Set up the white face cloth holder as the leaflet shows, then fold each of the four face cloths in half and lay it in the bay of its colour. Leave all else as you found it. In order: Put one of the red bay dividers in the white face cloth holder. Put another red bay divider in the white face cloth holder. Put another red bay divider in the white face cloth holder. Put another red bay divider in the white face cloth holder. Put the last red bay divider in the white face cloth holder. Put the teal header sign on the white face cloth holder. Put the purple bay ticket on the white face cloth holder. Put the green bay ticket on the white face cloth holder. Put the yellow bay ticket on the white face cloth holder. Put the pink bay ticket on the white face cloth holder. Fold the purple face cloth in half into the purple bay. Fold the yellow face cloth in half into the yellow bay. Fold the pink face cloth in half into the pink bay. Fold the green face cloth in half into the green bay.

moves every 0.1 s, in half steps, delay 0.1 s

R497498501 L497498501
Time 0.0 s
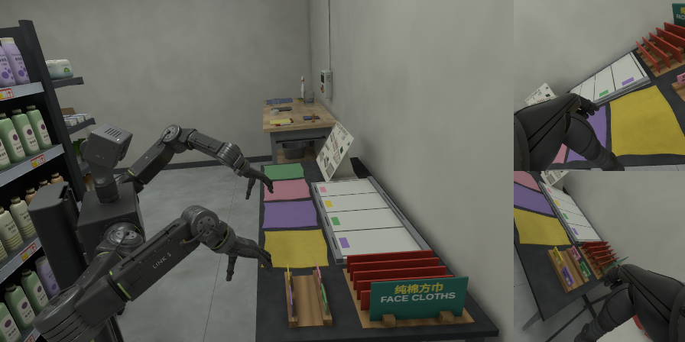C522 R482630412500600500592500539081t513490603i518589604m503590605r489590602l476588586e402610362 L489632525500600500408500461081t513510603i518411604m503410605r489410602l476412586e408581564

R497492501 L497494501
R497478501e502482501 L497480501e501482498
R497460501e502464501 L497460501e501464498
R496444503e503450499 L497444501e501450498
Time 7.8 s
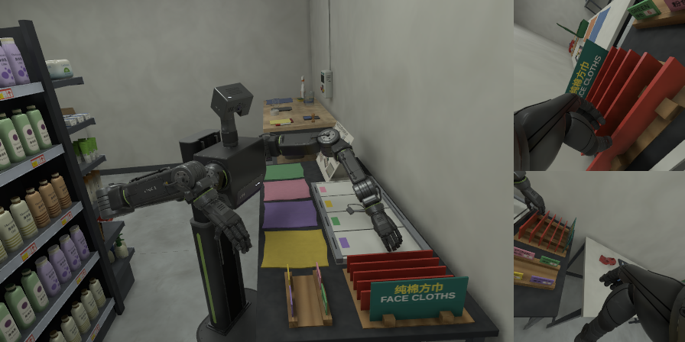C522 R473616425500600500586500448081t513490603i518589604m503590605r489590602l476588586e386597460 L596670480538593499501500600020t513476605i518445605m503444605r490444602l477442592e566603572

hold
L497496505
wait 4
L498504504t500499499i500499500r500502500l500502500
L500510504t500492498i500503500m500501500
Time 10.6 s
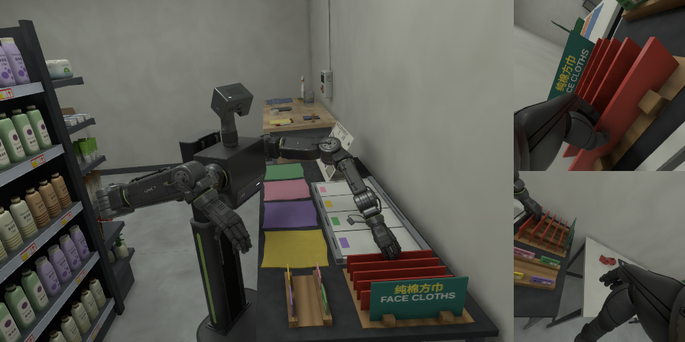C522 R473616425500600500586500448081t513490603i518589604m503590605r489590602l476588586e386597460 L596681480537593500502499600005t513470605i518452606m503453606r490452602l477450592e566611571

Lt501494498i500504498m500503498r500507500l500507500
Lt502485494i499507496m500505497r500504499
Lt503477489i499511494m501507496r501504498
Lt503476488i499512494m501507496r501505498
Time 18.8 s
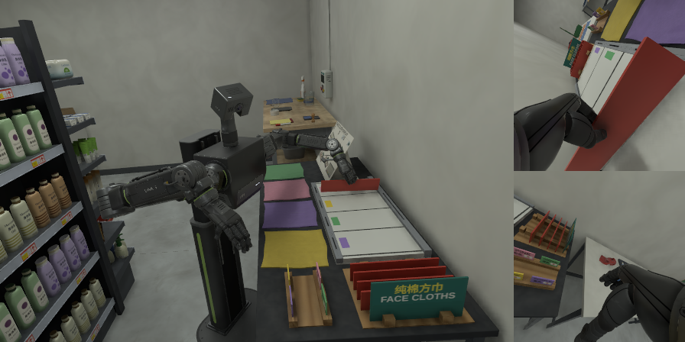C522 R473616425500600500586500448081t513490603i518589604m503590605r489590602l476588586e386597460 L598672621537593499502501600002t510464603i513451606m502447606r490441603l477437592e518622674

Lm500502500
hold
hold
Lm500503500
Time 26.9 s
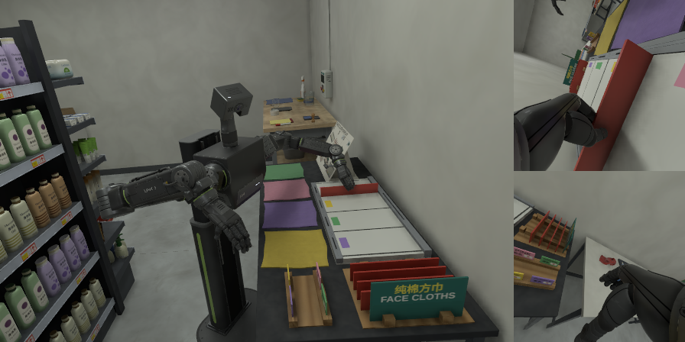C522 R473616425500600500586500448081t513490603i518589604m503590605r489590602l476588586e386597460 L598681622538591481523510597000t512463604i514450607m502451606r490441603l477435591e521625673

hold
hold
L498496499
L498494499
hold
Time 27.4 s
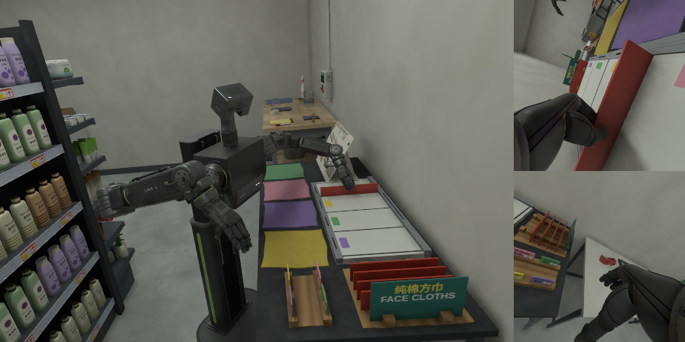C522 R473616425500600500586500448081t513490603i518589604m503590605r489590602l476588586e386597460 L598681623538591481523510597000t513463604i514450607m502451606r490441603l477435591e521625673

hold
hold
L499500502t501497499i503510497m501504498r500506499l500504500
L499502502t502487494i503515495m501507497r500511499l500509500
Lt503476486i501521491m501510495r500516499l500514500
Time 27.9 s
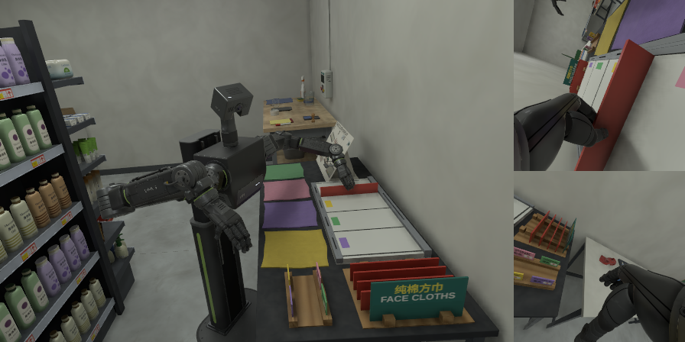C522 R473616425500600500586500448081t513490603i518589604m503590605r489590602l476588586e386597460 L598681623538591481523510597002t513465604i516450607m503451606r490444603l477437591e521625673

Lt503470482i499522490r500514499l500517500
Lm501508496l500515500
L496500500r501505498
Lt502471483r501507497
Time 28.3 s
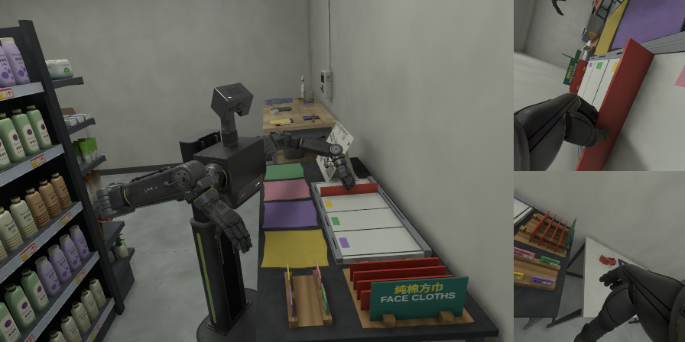C522 R473616425500600500586500448081t513490603i518589604m503590605r489590602l476588586e386597460 L598681623538591481523510597000t514464604i518451607m503453605r489455604l476456592e521625673

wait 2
L497504501
L497506501
L497508501
L497510501m501507497r502508497
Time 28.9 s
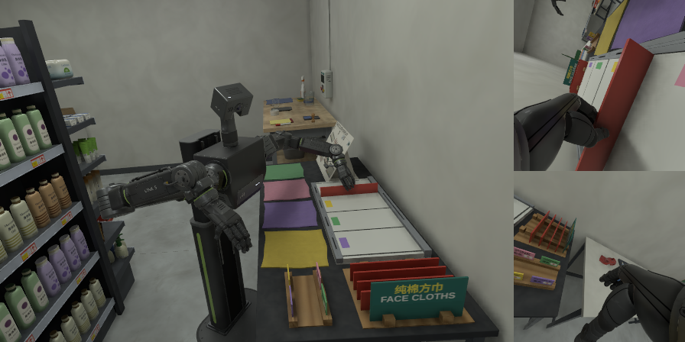C522 R473616425500600500586500448081t513490603i518589604m503590605r489590602l476588586e386597460 L598681622538591481523510597000t514464604i518451607m503453605r488455603l476458592e521625673

L497514501e498506499
L497516501e499512497
L497518501e501508498
L496520503r503509496
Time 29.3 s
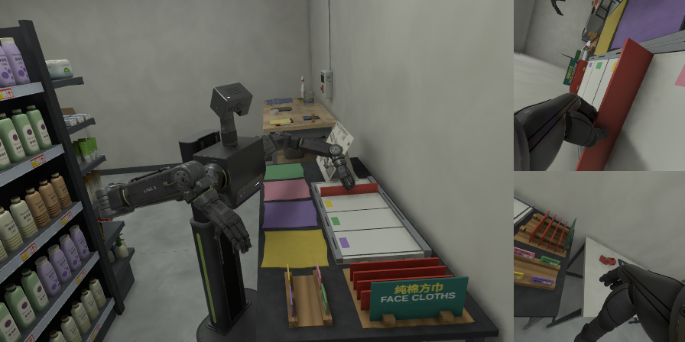C522 R472616425500600500586500448081t513490603i518589604m503590605r489590602l476588586e386597460 L598681622539590481523510597000t514464604i518452607m504453605r488455604l476458592e521625673

L498520504m500509495r502508497
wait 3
L499514502
L499510502
L499506502
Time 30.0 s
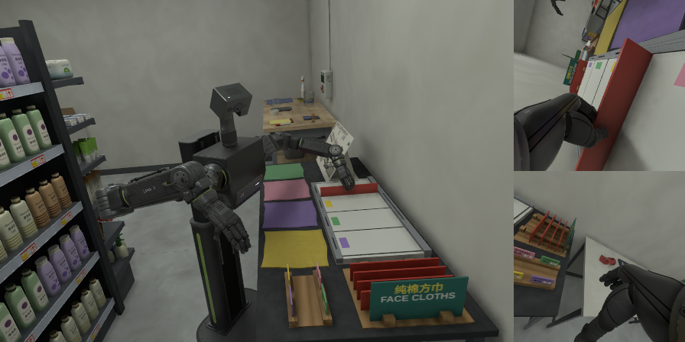C522 R472616425500600500586500448081t513490603i518589604m503590605r489590602l476588586e386597460 L598682622539590481523510597000t513464604i518451607m503453605r488455604l476458592e521626673

L499502502
L499498502
L499494502
L497494501
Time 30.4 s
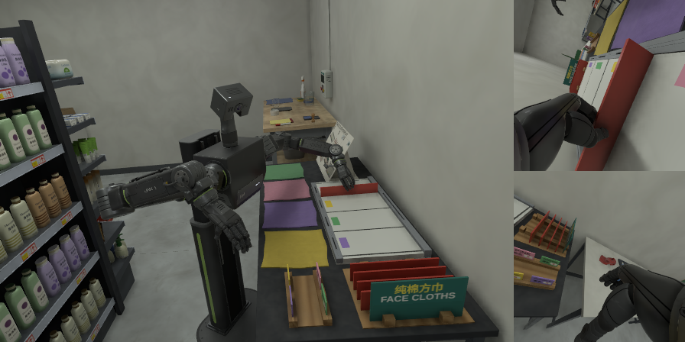C522 R473616425500600500586500448081t513490603i518589604m503590605r489590602l476588586e386597460 L598681622538591481523510597000t514464604i518452607m503453605r488455604l476458592e521626673

hold
hold
hold
hold
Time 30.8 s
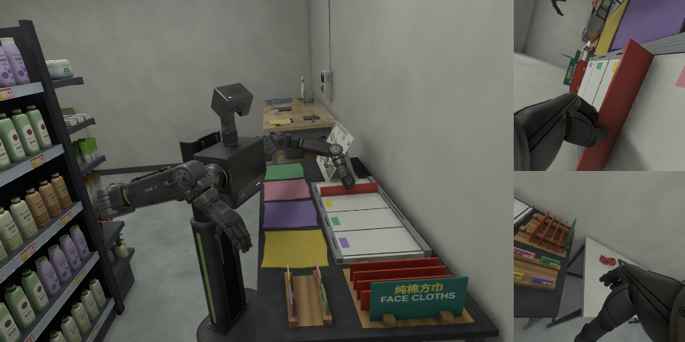C522 R473616425500600500586500448081t513490603i518589604m503590605r489590602l476588586e386597460 L598681622538591481523510597000t514464604i518452607m503453605r489456604l476458592e521626673

L497502501
L498504499
hold
hold
hold
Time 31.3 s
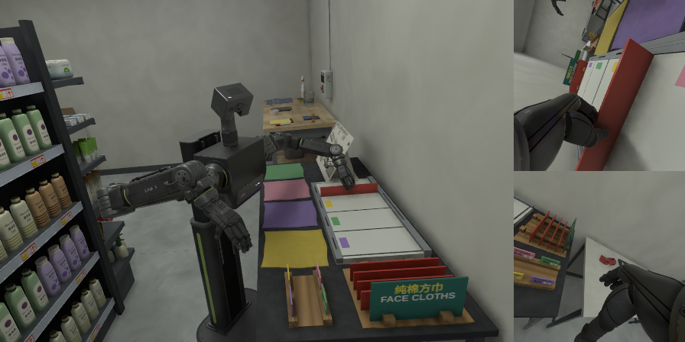C522 R473616425500600500586500448081t513490603i518589604m503590605r489590602l476588586e386597460 L598681622538591481523510597000t514464604i518452606m503453605r489456604l476458592e521626673

hold
Lt501484493i499511496m501505498r501504498
L497502501t500501500i500501500m500501500r500501500
Li500499500m500499500r500499500l500499500
Lt500501500i500498500m500498500r500498500l500498500
Lt500501500i500498500m500497500r500497500l500497500
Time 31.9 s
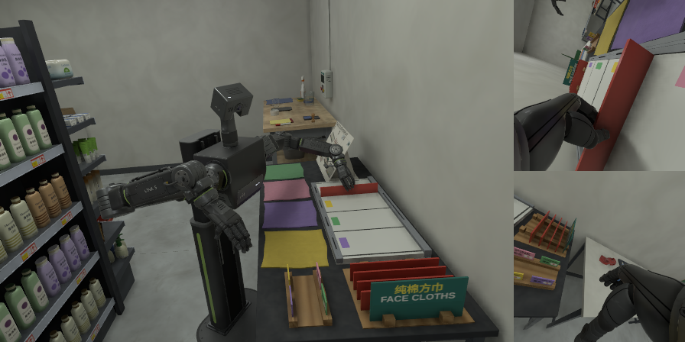C522 R473616425500600500586500448081t513490603i518589604m503590605r489590602l476588586e386597460 L598681622538591481523510597003t514467604i518451607m503452605r488455604l476458592e521626673

Lt500502500i500497500m500497500r500497500l500496500
Lt500509500i500493499m500493500r501488500l500491500
Lt499508500i500495499m500495500r501490500l500489500
Li500498499m500497500r501494499
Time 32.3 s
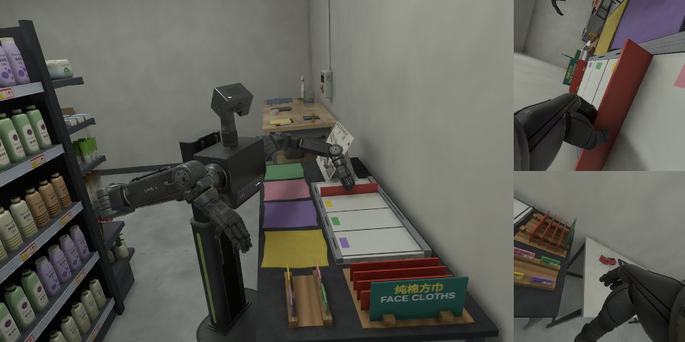C522 R473616425500600500586500448081t513490603i518589604m503590605r489590602l476588586e386597460 L598682622538591481523510597010t514470604i518447607m503448605r489450604l476453592e521626673

Lr500500498l500494500
hold
Lr500501499
hold
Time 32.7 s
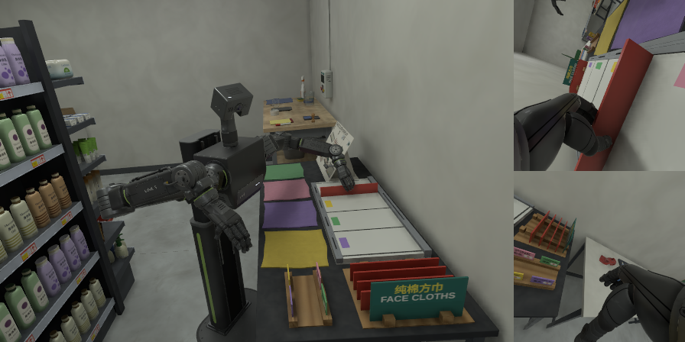C522 R473616425500600500586500448081t513490603i518589604m503590605r489590602l476588586e386597460 L598682622538591481523510597018t513476604i518445606m503445605r489445602l476443592e521626673

hold
L498476499t500498500i499502500m500501500r500502500l500502500
L498454499t501492498i499505499m500503499
L497434496t500498500i500502500m500501500
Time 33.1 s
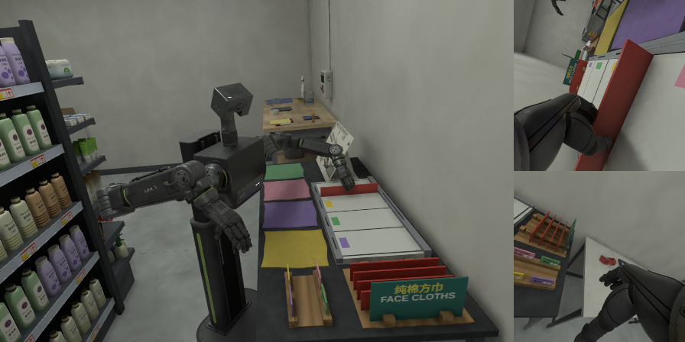C522 R473616425500600500586500448081t513490603i518589604m503590605r489590602l476588586e386597460 L598681622538591481523510597018t513476604i518445606m503445605r489445602l476443592e521626673

L498426487t500501501m500501500
L492436466
L485450437
L476464407
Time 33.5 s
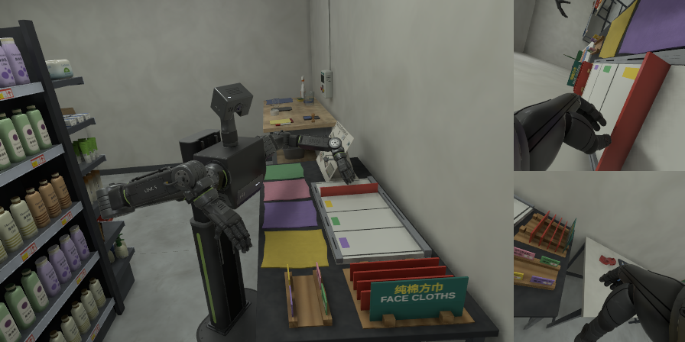C522 R473616425500600500586500448081t513490603i518589604m503590605r489590602l476588586e386597460 L597670620538591482523510597015t513474605i518447606m503447605r489447602l476445592e520624674

L472474384e524486493
L472482373e539482487
L473488371
L477494376
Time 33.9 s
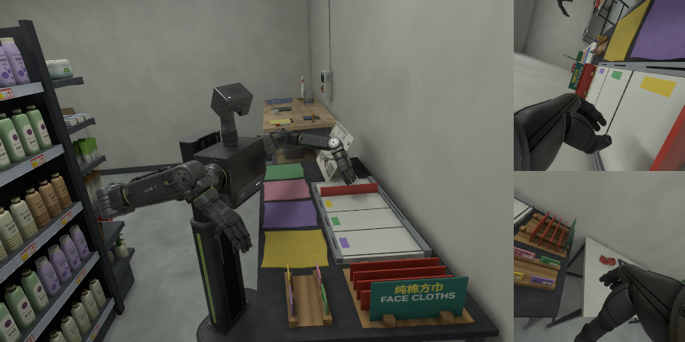C522 R473616425500600500586500448081t513490603i518589604m503590605r489590602l476588586e386597460 L594666604538591482523510597015t513475605i518447606m503447605r489447602l476445592e523622673

L479498381499500497500
L482498383
L482500383502500496500
L485500382
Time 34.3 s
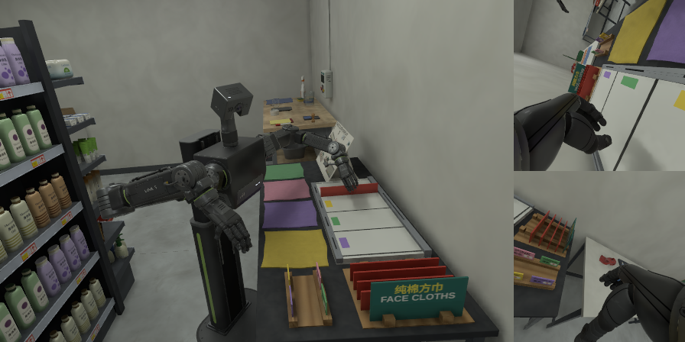C522 R473616425500600500586500448081t513490603i518589604m503590605r489590602l476588586e386597460 L591665585539591483523509597015t513475605i518447606m503447605r489447602l476445592e533616669

L483500381502500496500
L485500382
L483500381
L485498382499498497500
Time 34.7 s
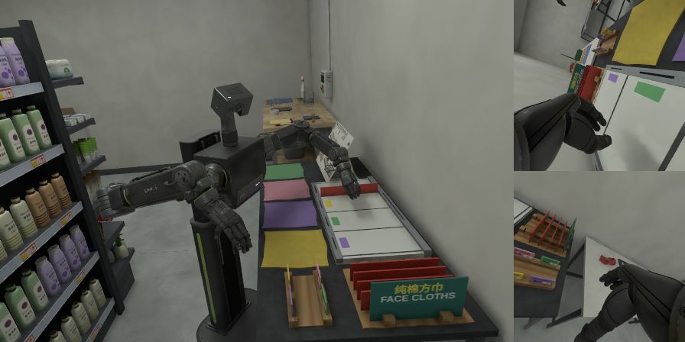C522 R473616425500600500586500448081t513490603i518589604m503590605r489590602l476588586e386597460 L589665566540590484522507597015t513475605i518447606m503447605r489447602l476445592e547610659

L485500382502498496500
L486498380
L486500380502500496500
L488500381
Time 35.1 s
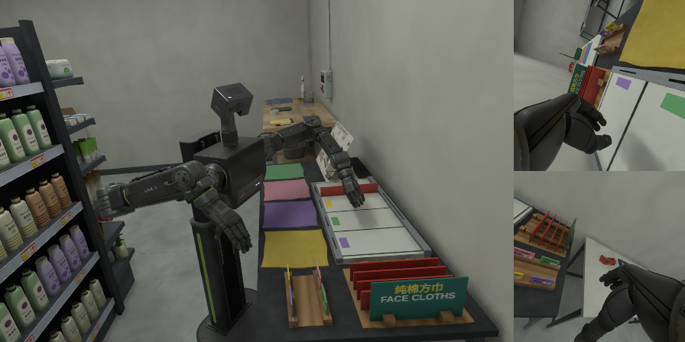C522 R473616425500600500586500448081t513490603i518589604m503590605r489590602l476588586e386597460 L587665547541590486521506598015t513475605i518447606m503447605r489447602l476445592e559605644

L489500382502498496500
L489500382e542492382
L489500382500498496500
L491500383500498496500
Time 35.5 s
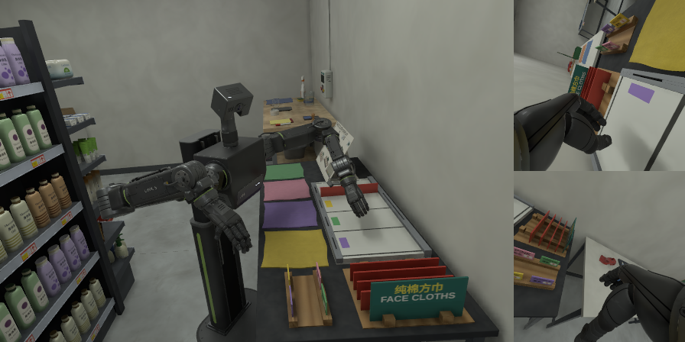C522 R473616425500600500586500448081t513490603i518589604m503590605r489590602l476588586e386597460 L585665528542590487521504598015t513475605i518447606m503447605r489447602l476445592e568603626

L492500386
L492500386502498496500
L494500387
L494500387503500495500
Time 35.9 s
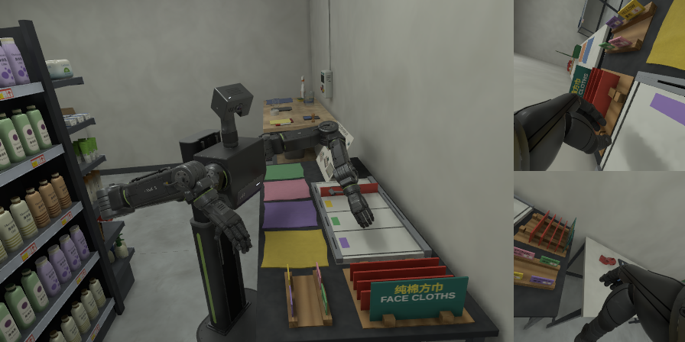C522 R473616425500600500586500448081t513490603i518589604m503590605r489590602l476588586e386597460 L584666509543589488520503598015t513475605i518447606m503447605r489447602l476445592e572603608

L495502390e490502381
L496500391502498496500
L497502393500498496500
L499512394
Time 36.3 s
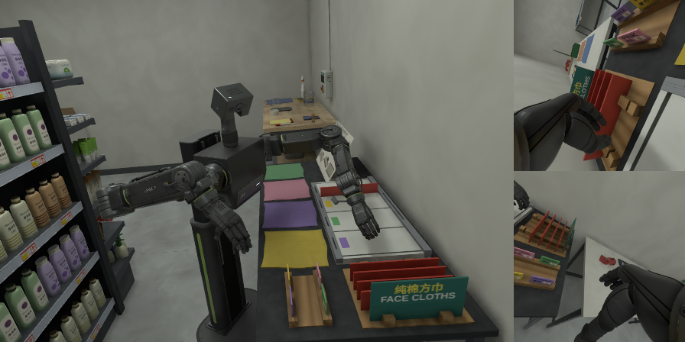C522 R473616425500600500586500448081t513490603i518589604m503590605r489590602l476588586e386597460 L583666491545589490520501598015t513475605i518447606m503447605r489447602l476445592e571604589

L500522400
L502530414
L502530435
L502522460
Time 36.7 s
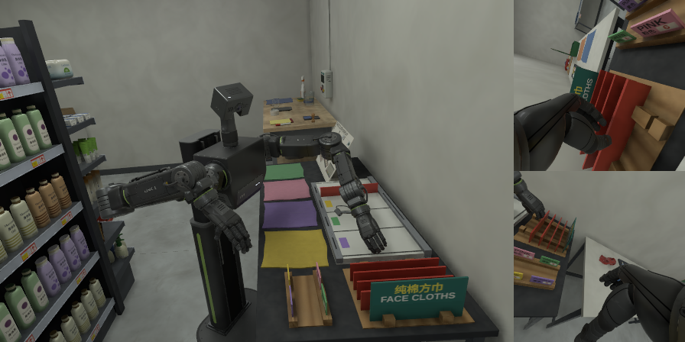C522 R473616425500600500586500448081t513490603i518589604m503590605r489590602l476588586e386596460 L583669475546589491519500598015t513475605i518447606m503447605r489447602l476445592e567608572

hold
hold
hold
hold
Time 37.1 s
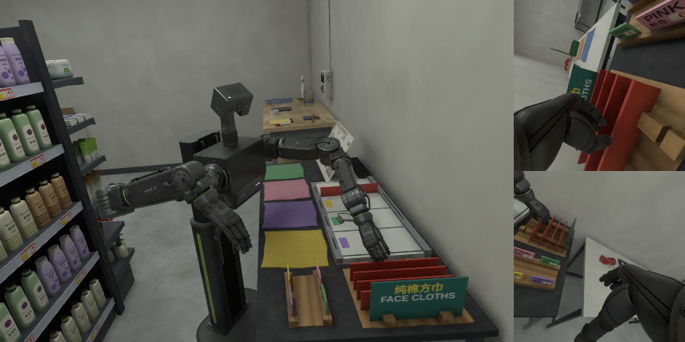C522 R473616425500600500586500448081t513490603i518589604m503590605r489590602l476588586e386596460 L583672469546588491519500598015t513475605i518447606m503447605r489447602l476445592e564611567

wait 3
L500498504
hold
hold
L500498504
hold
hold
L500504504
L498512504
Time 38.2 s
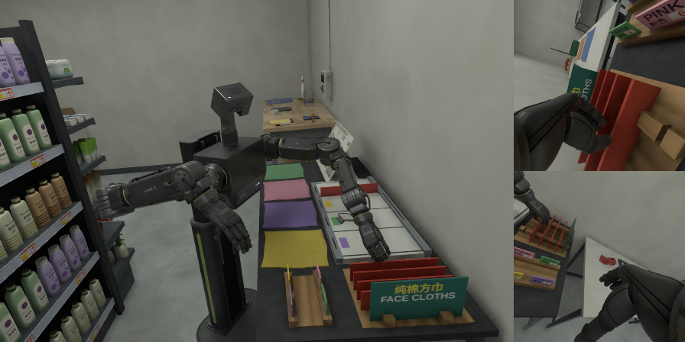C522 R473616425500600500586500448081t513490603i518589604m503590605r489590602l476588586e386596460 L583672469546588490519500598015t513475605i518447606m503447605r489447602l476445592e564611567

L498522504
L499530502502500501500e493510492
L501536503
L500538504
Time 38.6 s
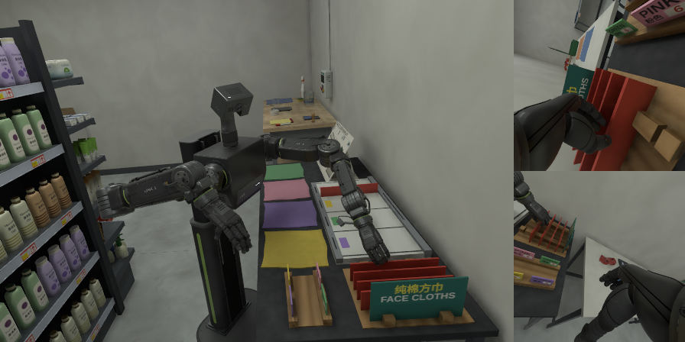C522 R473616425500600500586500448081t513490603i518589604m503590605r489590602l476588586e386596460 L583676469546588491519500598015t513475605i518447606m503447605r489447602l476445592e564612567

L498532504
L498526504
hold
hold
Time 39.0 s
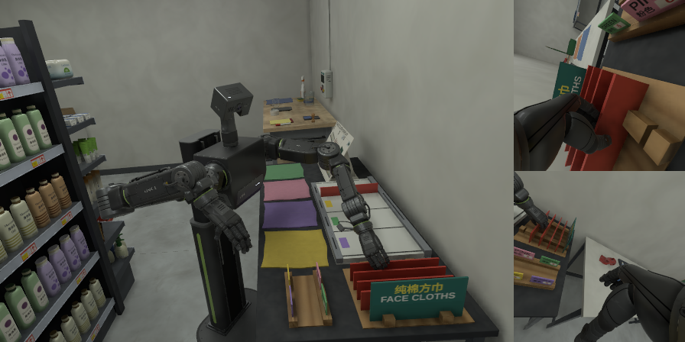C522 R473616425500600500586500448081t513490603i518589604m503590605r489590602l476588586e386597460 L583681470546588491519500598015t513475605i518447606m503447605r489447602l476445592e563615566

hold
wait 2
Lt500493500i500506500m500505500r500505500l500505500
hold
Lt500493500i500506500m500505500r500505500l501505500
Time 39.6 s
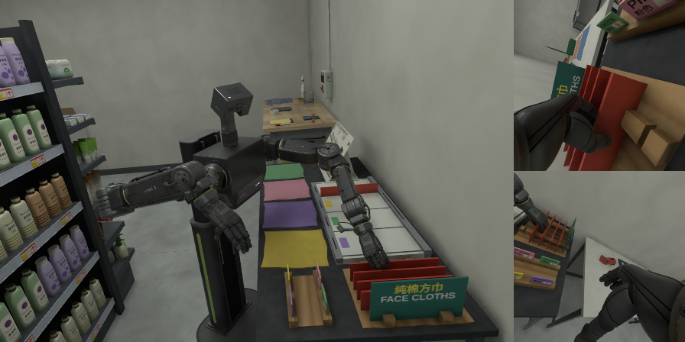C522 R473616425500600500586500448081t513490603i518589604m503590605r489590602l476588586e386597460 L583682470546588491519500598013t513473605i518448606m503448605r489448602l476446592e563616565

Lt500493500i500507500m500505500r500505500l501505500
Lt500499499i500502499m500505500r500505500l500505500
Lt500499499m500505500r500505500l500505500
Lt501483494i499509496m501502498r500506500l500506500
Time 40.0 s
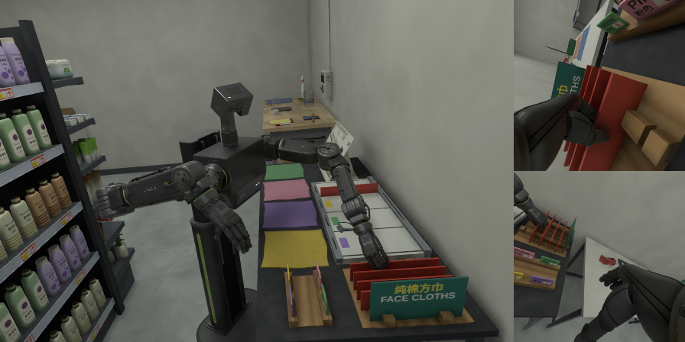C522 R473616425500600500586500448081t513490603i518589604m503590605r489590602l476588586e386596460 L583681470546588491519500598003t513469606i518453607m503454606r489454602l477453592e563615565

Lt503471487i498515494m501504497
Lt504463481i498519492m501506496r501505498
Lt504465481i499520491m500508495r502508496
hold
